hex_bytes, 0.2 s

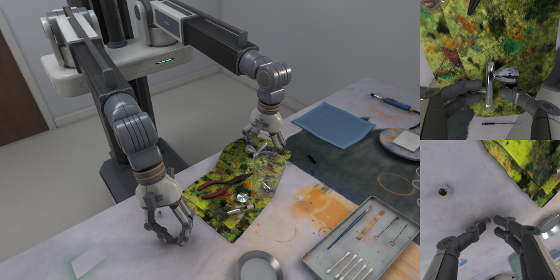R -93 521 326, 22 93 -30, 96 -26 -8, 13, tips 0 -15 145, 12 14 147, -12 14 147. L 139 538 623, -4 100 1, -80 -4 60, 24, tips 0 21 129, 12 -20 130, -12 -20 130. Camera 543, -2 62 78, 100 3 0

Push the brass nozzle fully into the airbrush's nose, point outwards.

803800804800800800E9780081C7F88007E47FD8007E47FD800800800800800800CE0800800800800800800800800800
